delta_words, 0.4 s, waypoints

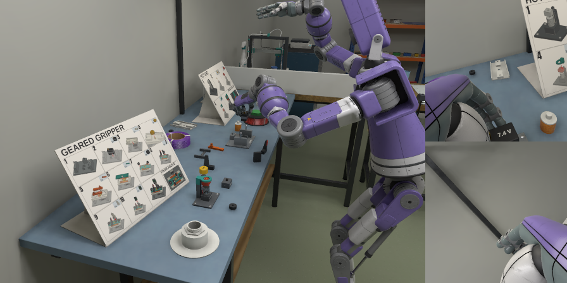R 237 81 1672, -90 25 -34, -36 -1 93, 96, tips 15 -12 123, 21 106 124, 4 106 125, -13 107 122. L 150 518 1552, 13 91 40, 95 0 -31, 19, tips 15 -28 125, 24 -62 125, 6 -62 126, -10 -43 55. Base. Camera 657, 0 39 92, 100 0 0

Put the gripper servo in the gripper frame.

R near 1 L left 1 down 51 close 15t501481495i499508497m500510496r500500500
